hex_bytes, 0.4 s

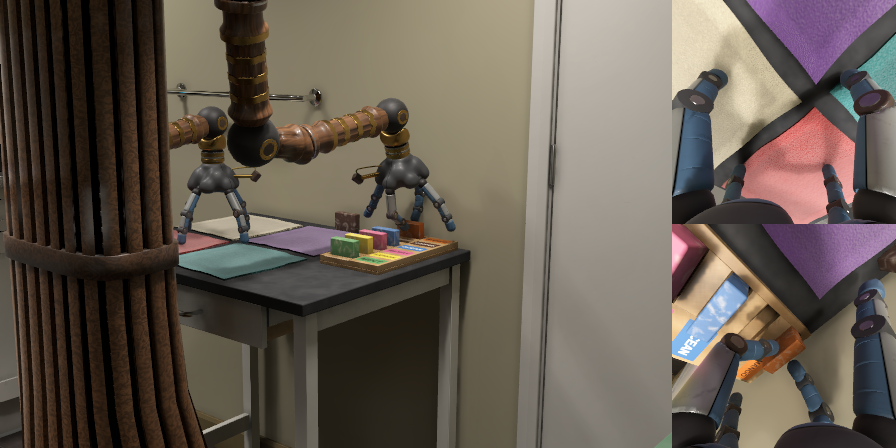R 184 443 2199, 19 95 24, 59 -30 75, 25, tips 0 -24 177, 130 0 171, 0 20 176, -118 0 175. L -316 484 2271, 0 100 0, 76 0 -65, 195, tips 0 110 179, 110 0 179, 0 -110 179, -110 0 179. Base. Camera 1327, 0 20 98, 100 0 0

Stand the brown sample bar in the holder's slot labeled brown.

96B8A762C75F7F081CD558007D580E8698007B280084781B72380077C800800800800800800000800800800800800800800800800800800800800800800
